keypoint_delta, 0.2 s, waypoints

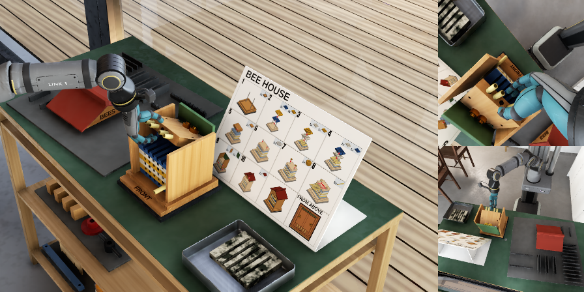R -146 925 1289, 64 54 55, -42 84 -34, 34, tips 13 17 104, 18 63 105, 3 65 105. Base. Camera 1131, 0 60 80, 100 -1 0

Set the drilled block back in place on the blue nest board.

R512508511495513494504493502t501513497i500491498m500495499 B500500500
